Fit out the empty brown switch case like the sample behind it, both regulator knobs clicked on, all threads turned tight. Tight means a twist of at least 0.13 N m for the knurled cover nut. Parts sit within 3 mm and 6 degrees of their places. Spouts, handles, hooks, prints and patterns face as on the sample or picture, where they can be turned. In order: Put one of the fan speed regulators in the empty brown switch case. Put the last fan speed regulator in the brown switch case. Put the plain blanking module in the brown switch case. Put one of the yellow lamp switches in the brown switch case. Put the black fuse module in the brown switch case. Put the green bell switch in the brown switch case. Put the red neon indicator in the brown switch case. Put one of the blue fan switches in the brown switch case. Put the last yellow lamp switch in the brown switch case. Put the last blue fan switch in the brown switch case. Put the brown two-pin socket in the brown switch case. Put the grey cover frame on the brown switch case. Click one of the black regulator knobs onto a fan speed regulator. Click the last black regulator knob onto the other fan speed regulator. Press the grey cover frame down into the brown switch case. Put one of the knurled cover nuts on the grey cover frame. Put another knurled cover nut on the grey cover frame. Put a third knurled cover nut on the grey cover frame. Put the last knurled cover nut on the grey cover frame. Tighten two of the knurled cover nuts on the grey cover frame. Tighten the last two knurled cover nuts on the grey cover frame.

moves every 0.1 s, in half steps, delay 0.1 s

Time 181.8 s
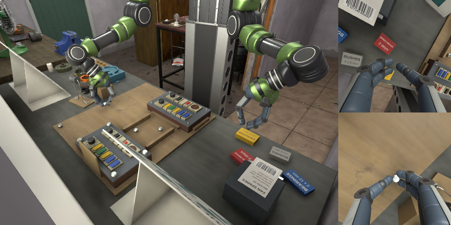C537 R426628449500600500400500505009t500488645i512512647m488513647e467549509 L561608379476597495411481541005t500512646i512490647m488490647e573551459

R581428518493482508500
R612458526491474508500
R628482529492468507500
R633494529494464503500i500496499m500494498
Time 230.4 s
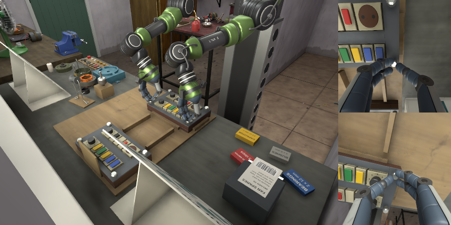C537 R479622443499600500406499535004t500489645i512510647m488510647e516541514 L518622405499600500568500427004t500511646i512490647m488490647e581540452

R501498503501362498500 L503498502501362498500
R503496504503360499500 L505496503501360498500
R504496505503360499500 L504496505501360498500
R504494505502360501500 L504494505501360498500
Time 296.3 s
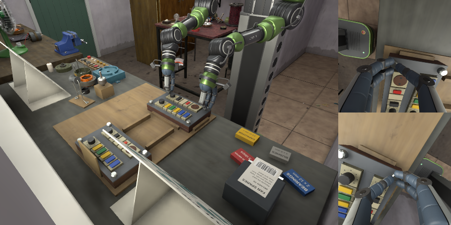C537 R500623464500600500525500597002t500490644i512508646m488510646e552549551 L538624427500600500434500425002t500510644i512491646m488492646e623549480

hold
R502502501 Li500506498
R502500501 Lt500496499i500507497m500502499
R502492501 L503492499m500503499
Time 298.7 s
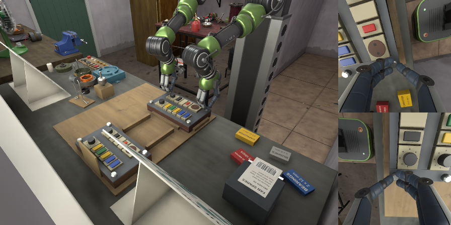C537 R500624465499600500435499424005t500489645i512510646m488510647e531529517 L539623427500600500592500539005t500512646i512490646m488490646e590530460

R503500502498630499500i500500501 L502500501500630500500
R502500501498636499500i500500501 L503500499498636499500
R503500499498638499500 L503500499498638499500t500499500
R501500498498638499500 L503500499498638499500
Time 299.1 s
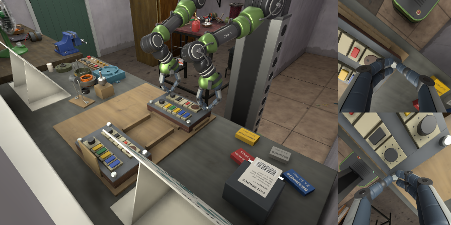C537 R500624465499600500401499488006t500487645i512510647m488510647e532534525 L539624427499600500594501466005t500512646i512489646m488490646e594535467

R501500498498638499500 L501500498498638499500m500499501
R501500498498638499500t500502500 L500500500497638498500
R500500500497638498500t500503500 L500500500496638500500
R500500500497636498500 L500500500497638501500t500498500m500499501
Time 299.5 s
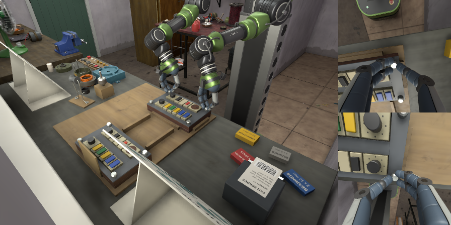C537 R500624464499600501423498563006t500487646i512510647m488510647e539543538 L539624426500600501541501409005t500512646i512489646m488490646e606543475

R500500500497636501500 L502500501497636501500i500501501m500498501
R498500499497632501500 L501500503497632501500t500497499
R497500501497626501500t500504499 L499500502496626503500i500501500
R497494501496602500500t500499499i500506500m500505499 L499494502496602503500t500502499i500496500m500493500
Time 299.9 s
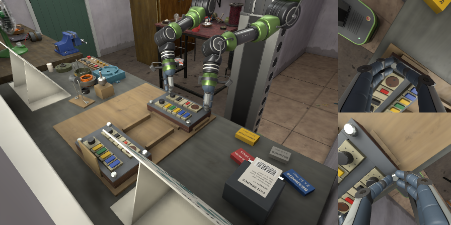C537 R500624464500600501490498600006t500487646i512510647m488511647e548548548 L538624426501600501464501407006t500512646i512490647m488489647e619548479

R500484500495562502500t500498499i500507500 L500486500496562503500t500503499i500495499m500493500
R502482501496518503500t500497499i500506500m500505499 L500482500499508502500t500504499
R502484501499482502500t500497500i500502500m500502501 L502484501499452502500t500503500m500499500
R503492502500458500500m500500501 L502492501500410500500i500499500
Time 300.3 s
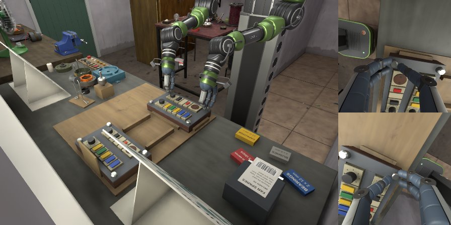C537 R500622464500600500523500597013t500486645i512516647m488515646e552549552 L538622426500600500438500422014t500515645i512485646m488483647e624549481

R502496501500446500500i500499500 L503496499500384500500
R502498501500440500500m500499500 L503498499498372499500
R501498498500440500500 L503496499497368501500
R503498499500438500500 L503496499498366499500
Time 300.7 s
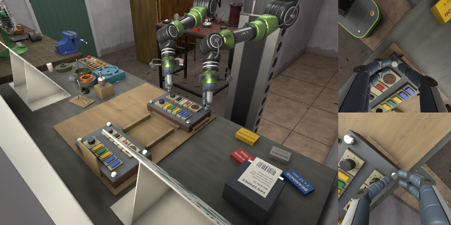C537 R500621464499600500492500600014t500484645i512515647m488515647e550549550 L539621427500600501500501400014t500516645i512485646m488484647e617547479

R503498502500438500500 L503496499498366499500
R503498502500438500500 L503496502498366499500
R503498502498438499500 L505498503501366498500
R503498502500438500500 L505498503501368498500
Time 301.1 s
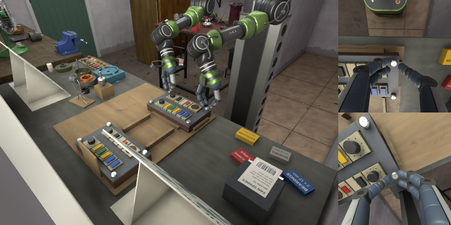C537 R500621464499600500456500590014t500484645i512515647m488515647e546547547 L539621427499600500572500430014t500516645i512485646m488484647e604542474

R503498502500438500500 L503498502501368498500
R503498502500440500500 L503496504501368498500
R503498502501440498500 L503496504501366498500
R502498501501440498500 L503496504500366500500
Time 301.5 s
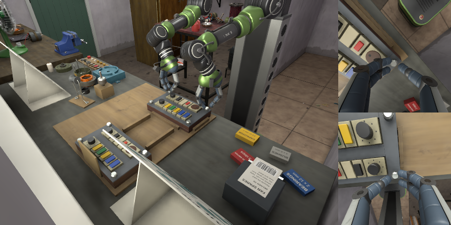C537 R500621464499600499427500568014t500484645i512515647m488515647e542545542 L539621427499600500600501502014t500516645i512485646m488484647e594535466

R503498504500438500500 L503496502500366500500
R503498504500438500500 L503498502502368501500
R503498502500438500500 L501496503502368501500
R503498502502438501500 L503498504502368501500
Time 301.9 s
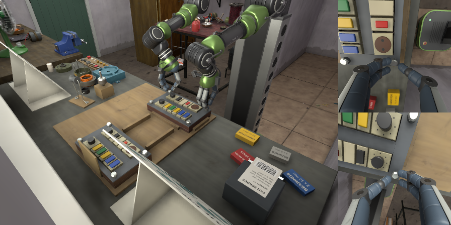C537 R500621465500600499407500537014t500484645i512515647m488515647e538542537 L539621427499600499568501573014t500516645i512485646m488484647e594532460

R502498501500440500500 L501498503502366501500
R503498504500440500500 L501498503502366501500
R503498504500440500500 L500498504502366501500
R503496504502444501500 L500498504502380501500
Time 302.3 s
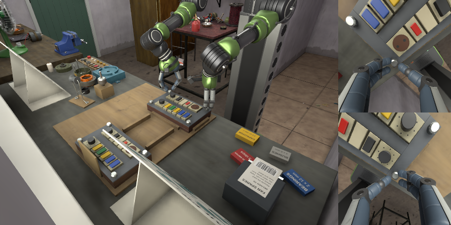C537 R500621465500600499400500501014t500484645i512515647m488515647e534538531 L538621427500600499495501600014t500516645i512485646m488484647e603538461

R501498503502462501500 L500498504502420501500
hold
L502498501
hold
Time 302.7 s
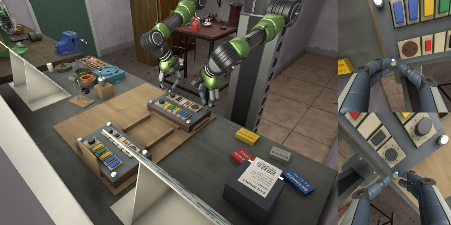C537 R501621465499600500402499480014t500484645i512515647m488515647e533536527 L538621428500600500453500588014t500516645i512485646m488484647e611543465

L502498501500500500500
hold
hold
R503506502 L502508501
R503518499 L501520498
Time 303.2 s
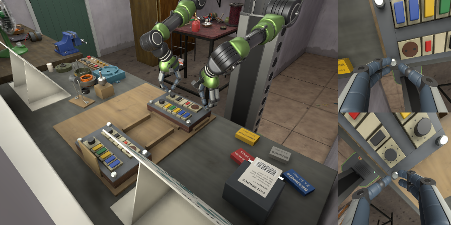C537 R500621465499600500402499480014t500484645i512515647m488515647e532535527 L538621427500600500452500588014t500516645i512485646m488484647e611543465

R503520499 L499522497
R503514499t500501500i500498500m500498500 L499514497t500499500i500501500m500503499
R502506501t500505500i500494500m500494500 Lt500496500i500505500m500506499
Lm500506500
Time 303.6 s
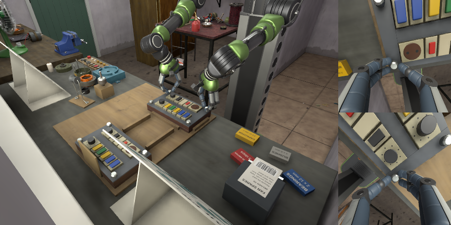C537 R501624465500600500402500480014t500484645i512515647m488515647e531534525 L538624427500600500452500588014t500516645i512485646m488485647e610542464

Rt500507497i500494498m500494498 Lt500499500i500503500m500503500
Rt500517491i500488494m500486493 Lt500484492i500511495m500512494
Rt500523487i500483491m500481490 Lt500474485i500518490m500521489
Rt500518491i500487494m500485493 Lt500477488i500515492m500518491
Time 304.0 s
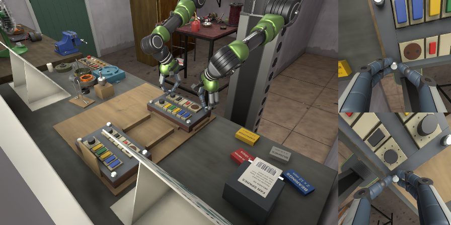C537 R501625465499600500402499480007t500487645i512511646m488512647e531534525 L538624427500600500452500588008t500514645i512490646m488488647e610542464

R501498503500518500500t500521489i500485493m500480491 L502502501500518500500t500483492i500511495m500515493
R501504503500544500500t500515493m500483493 L502502501500542500500t500487494m500514493
R501506503500570500500t500516492m500482492 L504504500500568500500t500486494m500515493
R501506503500586500500i500488494 L504506500500586500500t500486493m500516493
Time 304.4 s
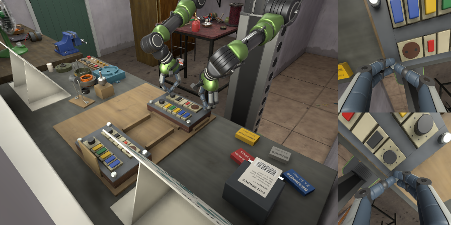C537 R501624464499600500401499489000t500493642i512506644m488511646e532535526 L538624427500600500461500592000t500507641i512493644m488489646e608541463

R501508503499594497500t500517491m500481491 L504506500500594500500t500485492i500512494
R501508503499594497500i500487493 L504506500498594499500t500484492i500513494m500517492
R501510503499590497500t500518490m500480490 L503508499498590499500
R501510503500584500500 L503508499501584498500t500483491i500514493m500518491
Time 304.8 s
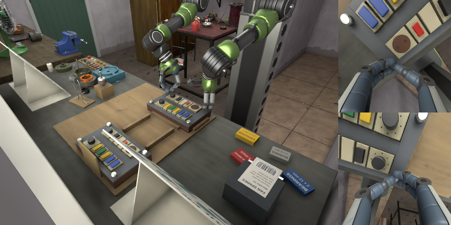C537 R501624464499600500408500540000t500493642i512505644m488511646e536540535 L538624427499600500511500599000t500507641i512493644m488490646e600535458

R501510503500572500500t500519490i500486493m500479490 L503508499501572498500
R503510504500558500500 L503508499501556498500t500481490i500515492m500519491
R503510504500538500500t500520489i500486492m500477489 L503508499500538500500
Lt500480489i500516492m500520490
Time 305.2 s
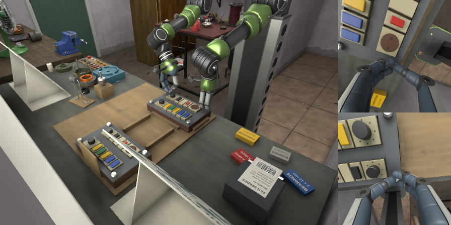C537 R500624464499600500434500575000t500494641i512504644m488511646e541544541 L538624427500600500552500586000t500507641i512493644m488490646e592530456

Rt500519489m500478489
Rt500518490i500487493 Lt500479488i500517491m500521489
Rm500479490
Rt500517490i500488493 Lt500477486i500518490m500522488
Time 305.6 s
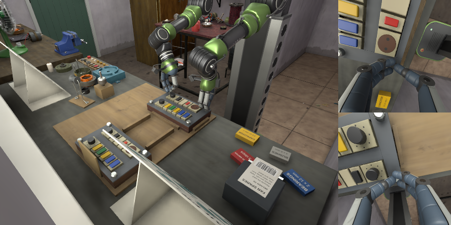C537 R500624464499600500440500580000t500494641i512504644m488511646e542545542 L538624427500600500559500581000t500507641i512493644m488490646e591529456

hold
Rm500480490 Lt500476486i500519490m500523488
R502508505t500516492i500489494m500480491 L503506499t500477486
R502502505t500508496i500496497m500487494 L503500499t500486493i500511495m500515493
R503498506t500496502i500506501m500498499 L503496499t500501501i500499500m500502499
R503496506t500489504i500512502m500504500 L503494499t500509504i500491502m500494501
R503490506500502500500t500487505i500514503m500505501 L503488499t500511504i500490502m500493501
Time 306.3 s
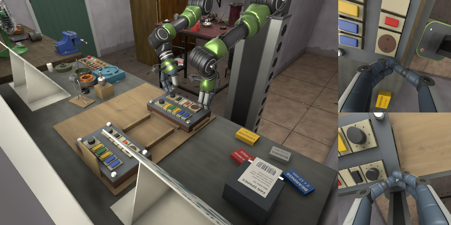C537 R500624464500600500440500580000t500494641i512505644m488512646e543545543 L538624427500600500559500581000t500508642i512493644m488490645e592530456

R504476505t500487505i500513503m500506501 L505476503t500511504m500492501
R506458510t500490502i500509502m500507501 L505466503496500503500t500508502i500496501m500496501
R514436528t500487500i500513500m500513500 L507464504491498511500t500501500m500499500
R522422551t500482499i500518500m500520500 L507462504484494521500t500505499i500494500m500494500
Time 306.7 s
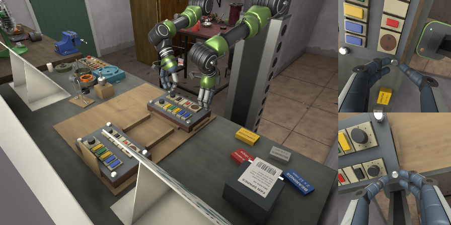C537 R501619465500600500441500581023t500479647i512519647m488518647e544546545 L538620427499600499559501581019t500520646i512484646m488483647e595533458

R529418571t500484499i500517499m500518499 L508456502480492528500t500512499i500486500m500486500
R533422583i500512500m500512500 L508444498478490531500t500520500i500479500m500479500
R534430586 L515432494480490532500t500516500
R531438579m500502500 L520426493480488532500
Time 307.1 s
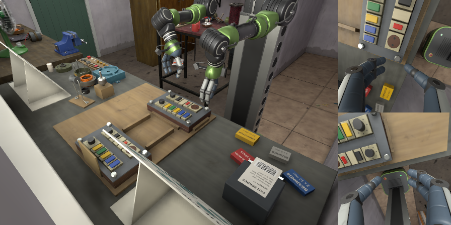C537 R505605477499600499441500581058t500462646i512537647m488537647e552550555 L539612426483598487553520582047t500533646i512469647m488469647e608542467

R525452562 L531420494481488530500m500496500
R518468542 L534422496482490529500
R511482522 L532436500485492522500
L523456499489496515500
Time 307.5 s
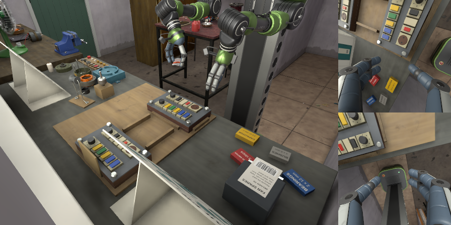C537 R509598487499600499441500581060t500461645i512538647m488538647e558551563 L543598425468591475543538582059t500539645i512463646m488462647e621548475

L513476501
L504490500498498503500
L502498501
hold
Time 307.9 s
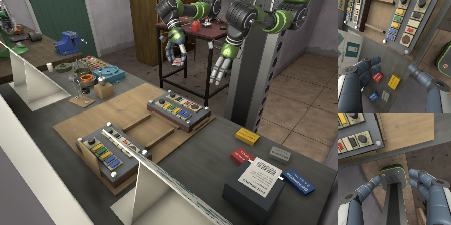C537 R509597487500600500441500581060t500461645i512538647m488538647e559551564 L545594425464589472539542582059t500539645i512462646m488462647e626549479

hold
hold
hold
hold
hold
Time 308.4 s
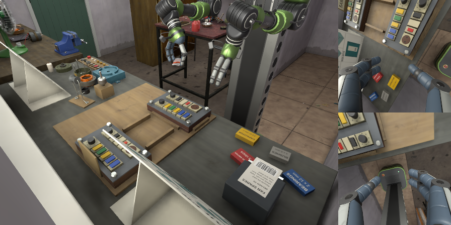C537 R510597487500600500441500581060t500461645i512538647m488538647e559551564 L546594425464589471539542582059t500539645i512462646m488462647e627549479

hold
hold
hold
hold
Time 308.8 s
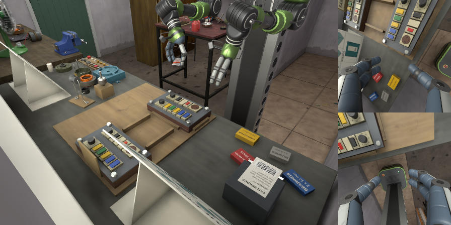C537 R509597487500600500441500581060t500461645i512538647m488538647e559551564 L545594425464589472539542582059t500539645i512462646m488462647e627549479

hold
hold
hold
hold
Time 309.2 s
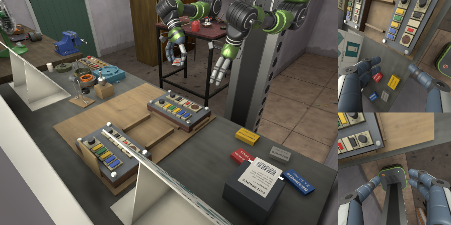C537 R509597487500600500441500581060t500461645i512538647m488538647e559551564 L545594425464589472539542582059t500539645i512462646m488462647e627549479

done
